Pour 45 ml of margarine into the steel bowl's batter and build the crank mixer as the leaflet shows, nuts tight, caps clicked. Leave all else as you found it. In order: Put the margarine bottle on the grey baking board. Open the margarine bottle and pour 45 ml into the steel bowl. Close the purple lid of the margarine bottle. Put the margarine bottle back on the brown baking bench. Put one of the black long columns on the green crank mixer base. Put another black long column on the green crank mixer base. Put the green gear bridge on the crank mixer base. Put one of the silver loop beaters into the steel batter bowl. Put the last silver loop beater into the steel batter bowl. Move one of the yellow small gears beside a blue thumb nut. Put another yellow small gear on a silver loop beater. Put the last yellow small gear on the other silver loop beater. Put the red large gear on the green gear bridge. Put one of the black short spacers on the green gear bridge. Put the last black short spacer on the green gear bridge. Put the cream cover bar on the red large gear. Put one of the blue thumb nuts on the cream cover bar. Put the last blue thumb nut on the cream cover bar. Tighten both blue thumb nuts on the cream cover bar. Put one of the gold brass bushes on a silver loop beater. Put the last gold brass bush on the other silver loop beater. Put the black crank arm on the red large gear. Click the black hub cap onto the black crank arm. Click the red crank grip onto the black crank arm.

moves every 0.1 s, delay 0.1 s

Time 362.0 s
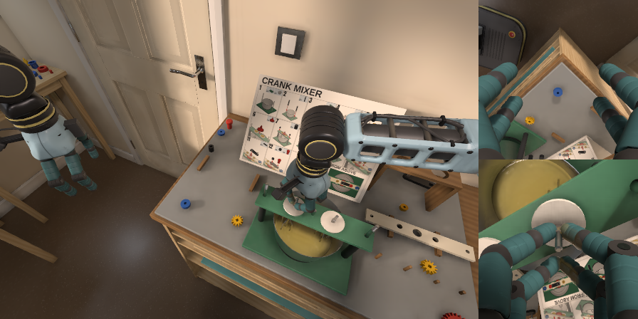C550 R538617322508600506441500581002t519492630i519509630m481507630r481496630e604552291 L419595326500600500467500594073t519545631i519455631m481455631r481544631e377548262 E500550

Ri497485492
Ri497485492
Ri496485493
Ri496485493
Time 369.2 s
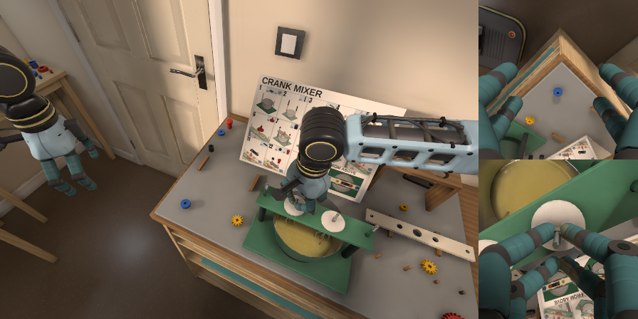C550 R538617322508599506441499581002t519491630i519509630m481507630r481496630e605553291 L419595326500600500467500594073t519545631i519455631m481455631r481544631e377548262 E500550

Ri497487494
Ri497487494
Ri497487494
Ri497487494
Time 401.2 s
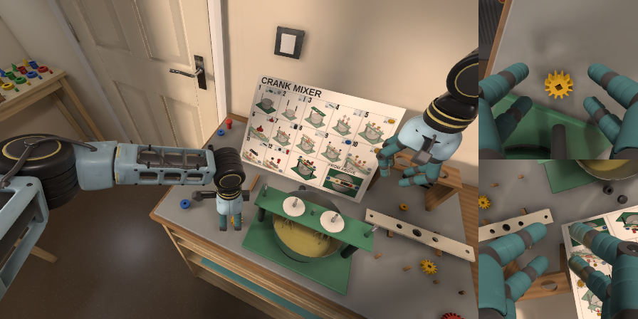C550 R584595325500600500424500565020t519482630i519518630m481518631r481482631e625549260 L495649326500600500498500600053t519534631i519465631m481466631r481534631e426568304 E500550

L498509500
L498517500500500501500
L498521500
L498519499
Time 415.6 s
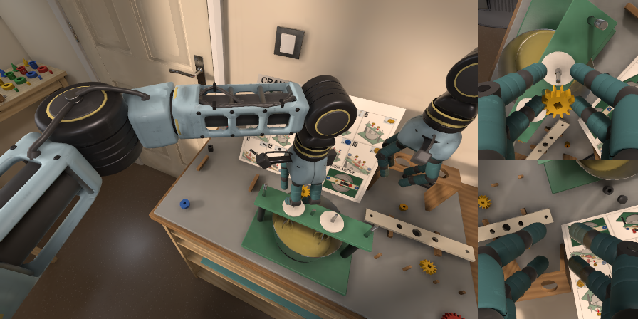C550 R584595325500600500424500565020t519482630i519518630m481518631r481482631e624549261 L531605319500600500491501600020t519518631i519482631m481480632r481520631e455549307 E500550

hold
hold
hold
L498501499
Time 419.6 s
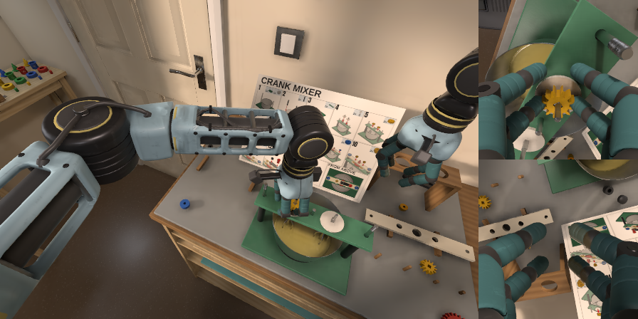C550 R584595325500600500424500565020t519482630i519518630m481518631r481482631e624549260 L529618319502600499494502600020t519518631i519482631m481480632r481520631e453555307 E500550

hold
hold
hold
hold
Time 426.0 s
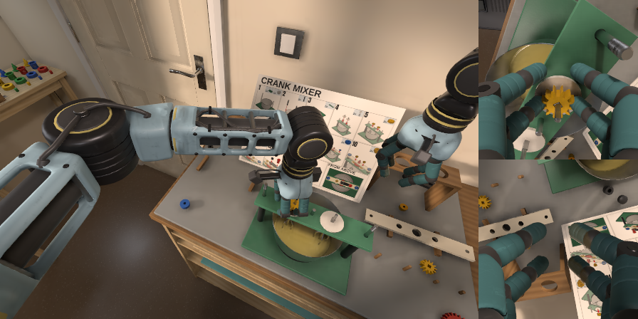C550 R584595325500600500424500565020t519482630i519518630m481518631r481482631e624549261 L529618319502600499494501600020t519518631i519482631m481480632r481520631e452555307 E500550

hold
hold
hold
hold
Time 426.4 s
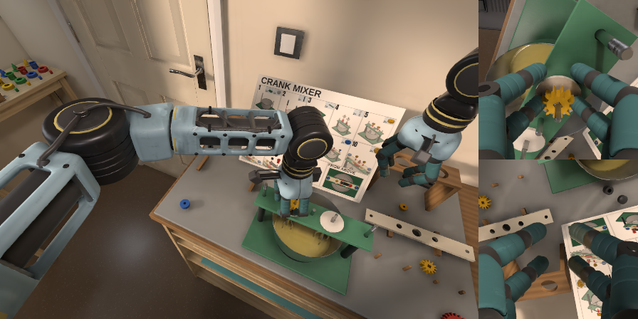C550 R584595325500600500424500565020t519482630i519518630m481518631r481482631e624549261 L529618319502600499494501600020t519518631i519482631m481480632r481520631e452555307 E500550

hold
hold
hold
hold
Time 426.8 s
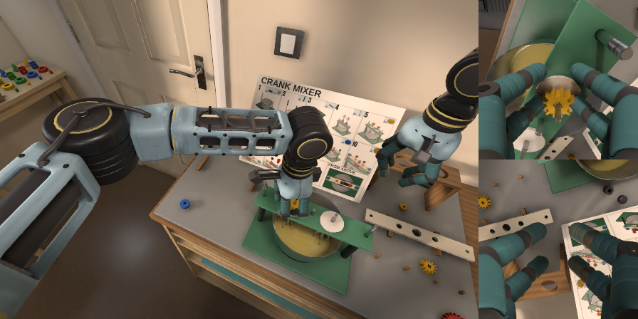C550 R584595325500600500424500565020t519482630i519518630m481518631r481482631e624549261 L529618319502600499494501600020t519518631i519482631m481480632r481520631e452555307 E500550

hold
hold
hold
hold
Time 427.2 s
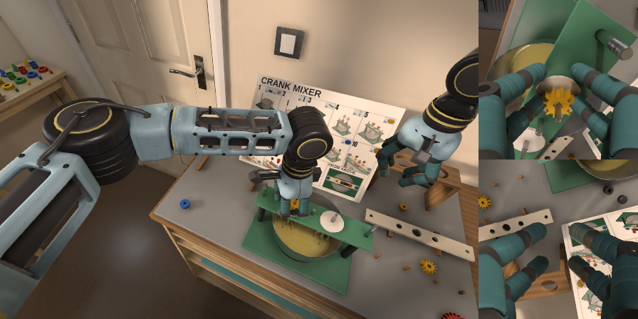C550 R584595325500600500424500565020t519482630i519518630m481518631r481482631e624549261 L529618319502600499494501600020t519518631i519482631m481480632r481520631e452555307 E500550

hold
hold
hold
hold
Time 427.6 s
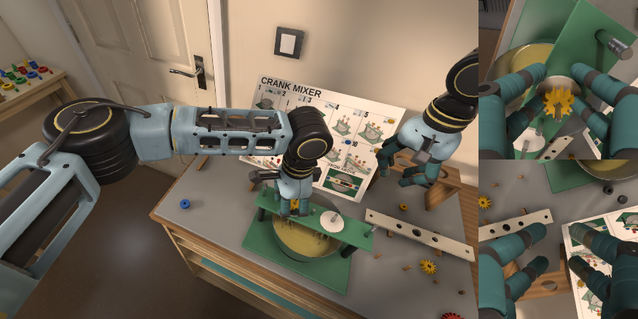C550 R584595325500600500424500565020t519482630i519518630m481518631r481482631e624549261 L529618319502600499494501600020t519518631i519482631m481480632r481520631e452555307 E500550

hold
hold
hold
hold
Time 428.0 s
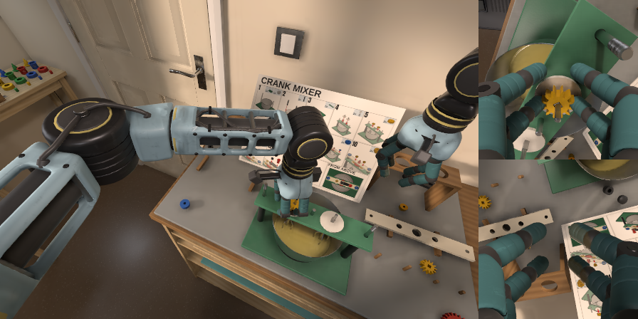C550 R584595325500600500424500565020t519482630i519518630m481518631r481482631e624549261 L529618319502600499494501600020t519518631i519482631m481480632r481520631e452555307 E500550

hold
hold
hold
hold
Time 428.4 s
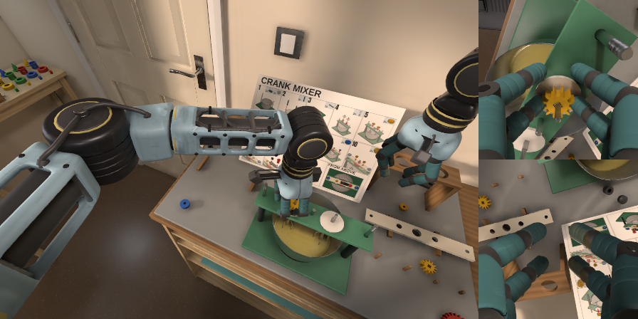C550 R584595325500600500424500565020t519482630i519518630m481518631r481482631e624549261 L529618319502600499494501600020t519518631i519482631m481480632r481520631e452555307 E500550

hold
hold
hold
hold
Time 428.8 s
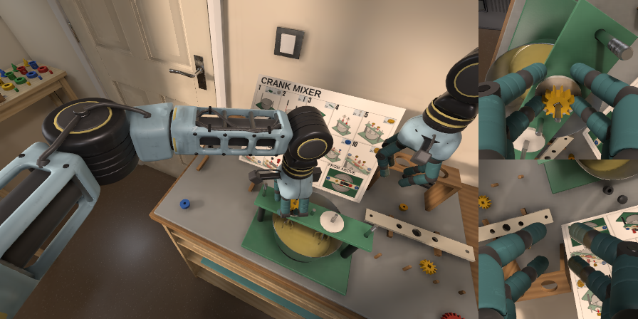C550 R584595325500600500424500565020t519482630i519518630m481518631r481482631e624549261 L529618319502600499494501600020t519518631i519482631m481480632r481520631e452555307 E500550

hold
hold
hold
hold
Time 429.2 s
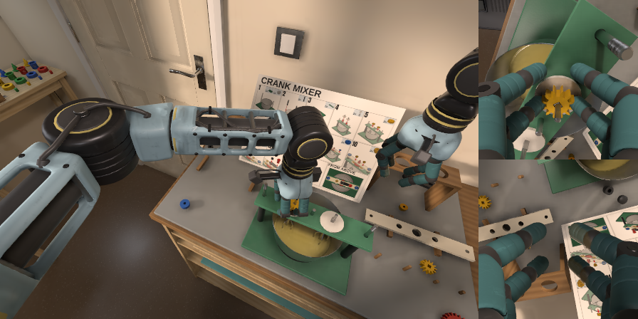C550 R584595325500600500424500565020t519482630i519518630m481518631r481482631e624549261 L529618319502600499494501600020t519518631i519482631m481480632r481520631e452555307 E500550

hold
hold
hold
hold
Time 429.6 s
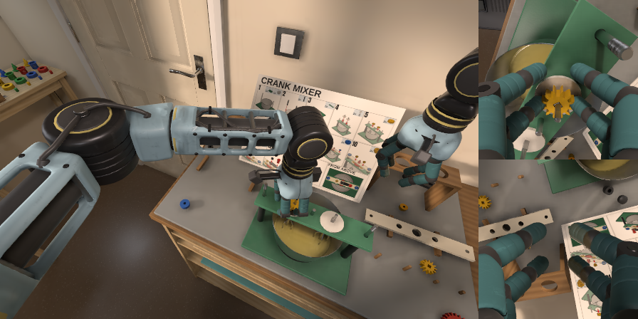C550 R584595325500600500424500565020t519482630i519518630m481518631r481482631e624549261 L529618319502600499494501600020t519518631i519482631m481480632r481520631e452555307 E500550

hold
hold
hold
hold
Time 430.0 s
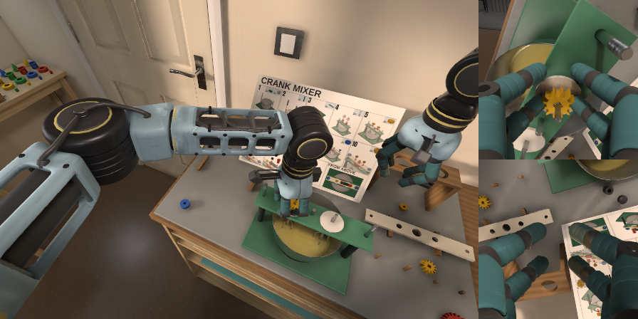C550 R584595325500600500424500565020t519482630i519518630m481518631r481482631e624549261 L529618319502600499494501600020t519518631i519482631m481480632r481520631e452555307 E500550

hold
hold
L499499499
hold
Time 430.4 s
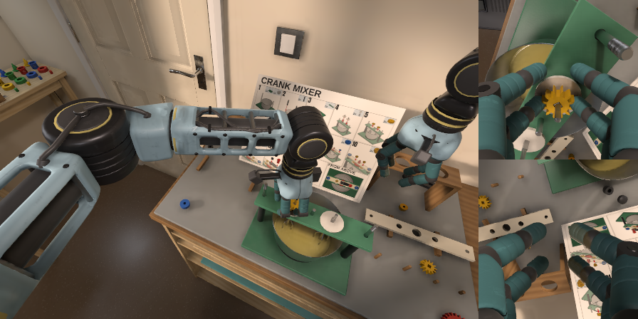C550 R584595325500600500424500565020t519482630i519518630m481518631r481482631e624549261 L529618319502600499494501600020t519518631i519482631m481480632r481520631e453555307 E500550

hold
hold
R502504496t500489501i500511501m500511501r500489501 L499501499t500509500i500490500m500530483r500471483
R506509494t500483501i500517501m500517501r500483501 Lt500513500i500487500m500525486r500475486
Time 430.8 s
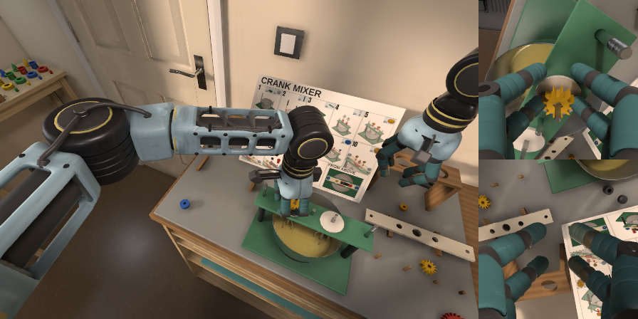C550 R584595325500600500424500565024t519480631i519519631m481519631r481480631e624549260 L529618319502600499494501600024t519520631i519480631m481480631r481520631e453555307 E500550

R511514491m500515500r500485500 L499501498m500523487r500477487
R514517490 L499498498m500522488r500479489
R516520488 L499485499m500520490r500481490
R517522487500501500500 L497470499m500518491r500482491
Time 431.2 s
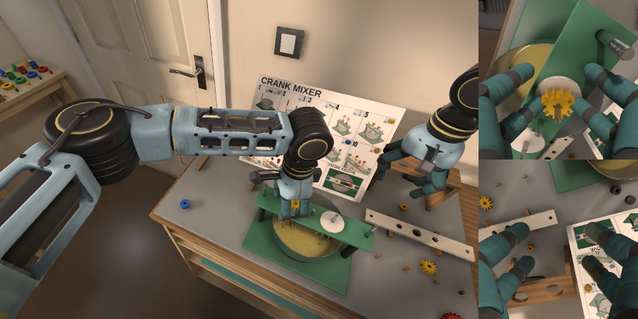C550 R588600322500600500424500565052t519466631i519533631m481533631r481466631e626551255 L529618319502600499494501600045t519531631i519470631m481480629r481521629e453555307 E500550

R518523487 L492457499500499500500m500516493r500484493
R518523487 L483452499m500514494r500485494
R518523486 L466463501500497500500m500513495r500487495e470481502
R517523486 L450479502500496501500m500511496r500489496
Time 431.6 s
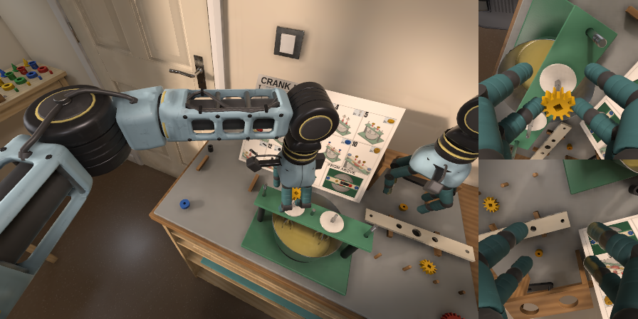C550 R595609318500600500425500566053t519465631i519534631m481534631r481466631e627552247 L526603319502600499493501600046t519531631i519469631m481479629r481521629e446548308 E500550

R517523487 L439491503499495501500m500510497r500491497
R517523487 L435496503499496501500m500508498r500492498
R518523487500501499500 L435497503499496501500m500506498r500494499
R519523486 L436497502500495501500m500504499r500496499e443500485
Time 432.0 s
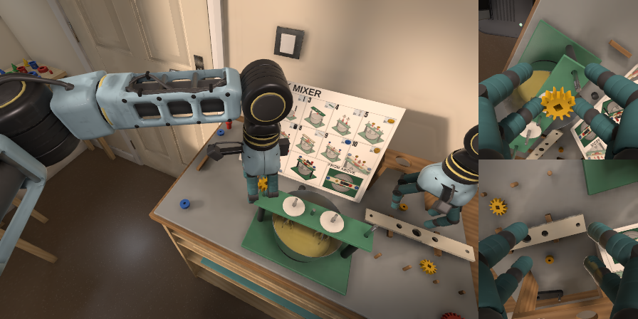C550 R602618313500600500425500566053t519465631i519534631m481534631r481466631e628553241 L505600321502600499488501599046t519531631i519469631m481479629r481521629e426547306 E500550

R519523486 L436497502500495501500m500503500r500497500e446498481
R519523486 L436497502500495501500m500501500r500499500e448499477
R518523487 L435497502499495502500m500499501r500500501e449501473
R518523487 L435497502499495502500m500498501r500501501e453500470
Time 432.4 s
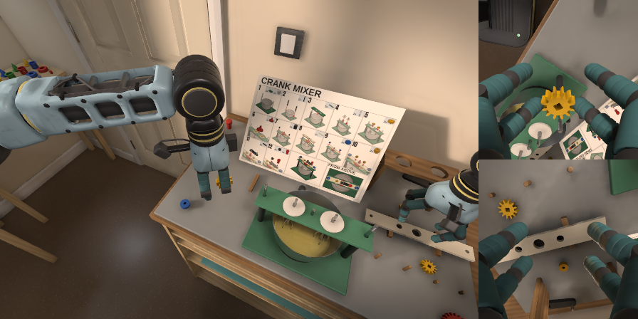C550 R610628308500600500425500566053t519465631i519534631m481534631r481466631e628553236 L480598322502600500481501598046t519531631i519469631m481477630r481523630e406547298 E500550

R518523487 L435497502499496501500m500497501r500503501
R519523486500501500500 L435498502500496501500m500496501r500504501
R519523486 L435498502500495501500m500494501r500506501
R518523487 L435498502500495502500
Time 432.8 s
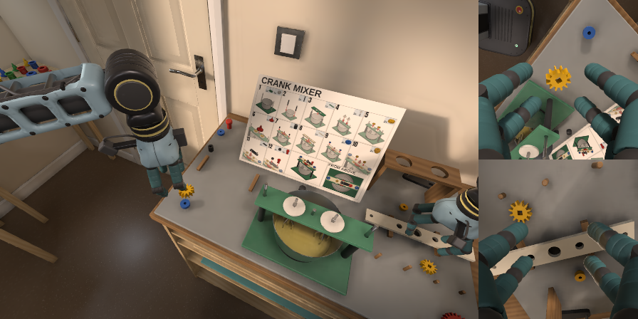C550 R616635304500600499425500567053t519465631i519534631m481534631r481466631e628553233 L460597323502600500477501597046t519531631i519469631m481474631r481526631e390548285 E500550

R518522487 L436497503500495501500m500496500r500504500
R518522488 L436497503500495501500
R516519489 L436497503500495501500
R514517490 L439497502499496502500
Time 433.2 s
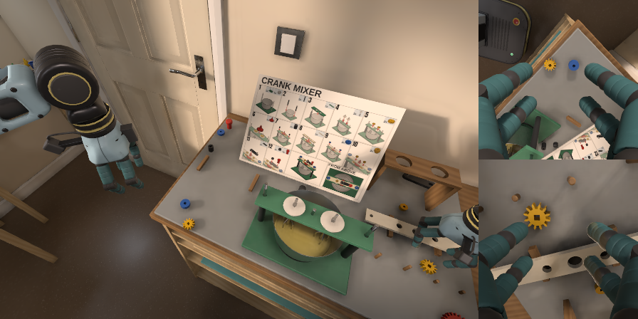C550 R624644300500600499426500567053t519465631i519534631m481534631r481466631e628553233 L435596325501600500470500595046t519531631i519469631m481469631r481530631e381549271 E500550

R511513492501501499500 L448498501499497501500
R508510494 L459499501500497501500
R505506496 L475499500
R502503497500500500500 L488499499
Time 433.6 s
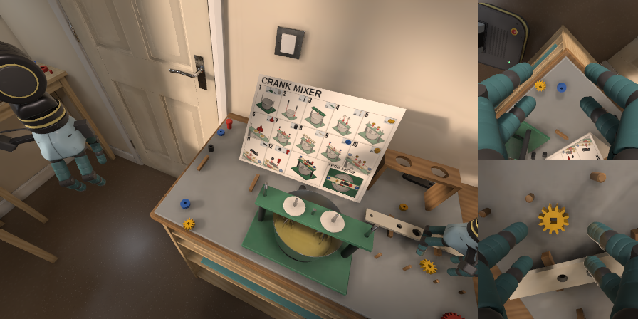C550 R627648298500600500426500567053t519465631i519534631m481534631r481466631e628553233 L421595326501600499466501594046t519531631i519469631m481469631r481531631e377550263 E500550

L496500499
R500500499
hold
hold
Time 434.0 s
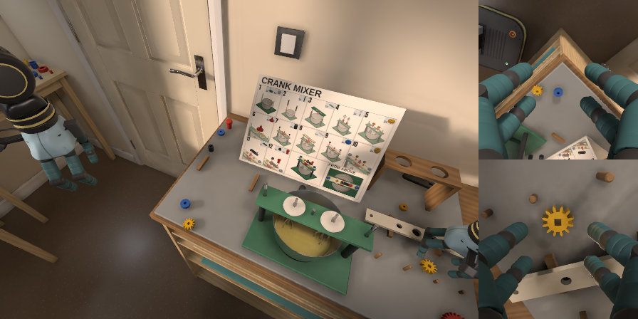C550 R627649298500600500426500567053t519465631i519534631m481534631r481466631e628553233 L419595326500600500466500594046t519531631i519469631m481469631r481531631e377550263 E500550

hold
hold
hold
hold
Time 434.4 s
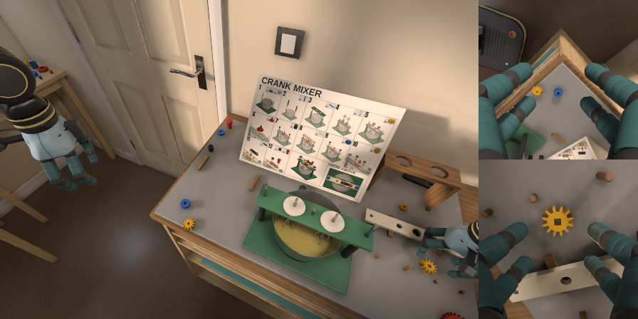C550 R627649298500600500426500567053t519465631i519534631m481534631r481466631e628553233 L419595326500600500466500594046t519531631i519469631m481469631r481531631e377550263 E500550

hold
hold
hold
hold
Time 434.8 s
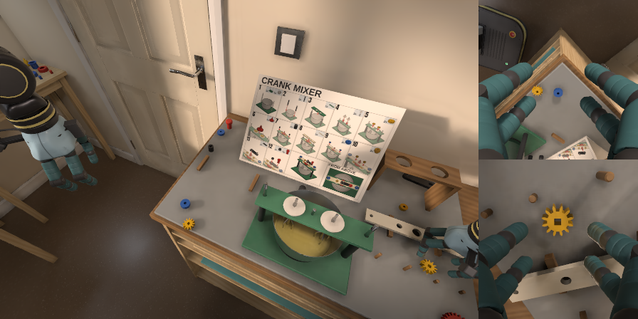C550 R627649298500600500426500567053t519465631i519534631m481534631r481466631e628553233 L419595326500600500466500594046t519531631i519469631m481469631r481531631e377550263 E500550

hold
hold
hold
hold
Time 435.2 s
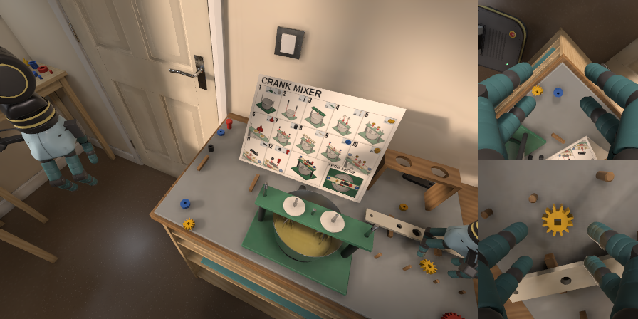C550 R627649298500600500426500567053t519465631i519534631m481534631r481466631e628553233 L419595326500600500466500594046t519531631i519469631m481469631r481531631e377550263 E500550

hold
hold
hold
hold
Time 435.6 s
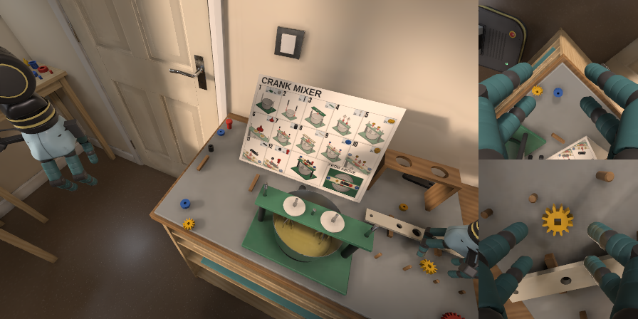C550 R627649298500600500426500567053t519465631i519534631m481534631r481466631e628553233 L419595326500600500466500594046t519531631i519469631m481469631r481531631e377550263 E500550

hold
hold
hold
R500501499
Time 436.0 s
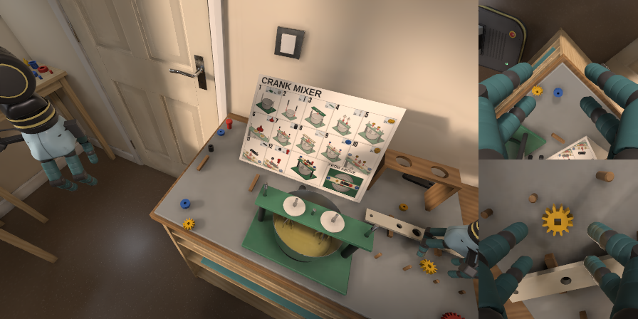C550 R627649298500600500426500567053t519465631i519534631m481534631r481466631e628553233 L419595326500600500466500594046t519531631i519469631m481469631r481531631e377550263 E500550

R500508500
R501516500
R501519500
R500518499
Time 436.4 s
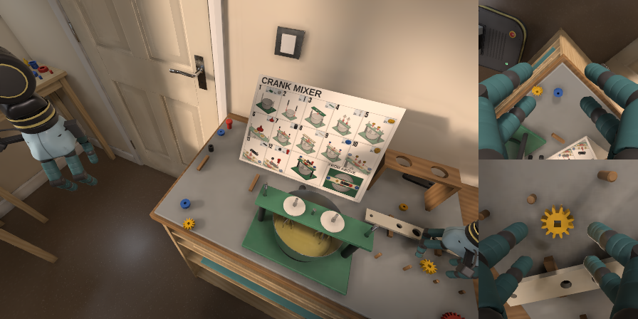C550 R628654298500600500426500567053t519465631i519534631m481534631r481466631e628554236 L419595326500600500466500594046t519531631i519469631m481469631r481531631e377550263 E500550

R500511499
R499505499
hold
hold
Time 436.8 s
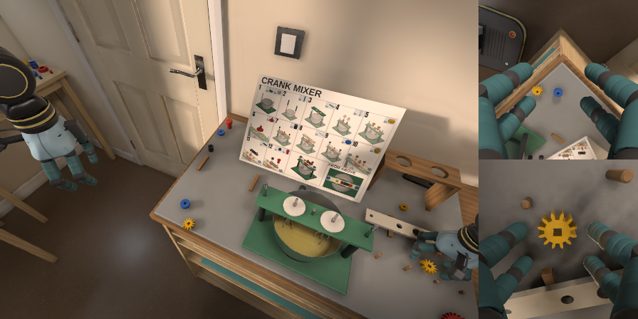C550 R627656298500600500426500567053t519465631i519534631m481534631r481466631e628555237 L419595326500600500466500594046t519531631i519469631m481469631r481531631e377550263 E500550

Rt499500500
hold
Rt499501500
Ri500501499
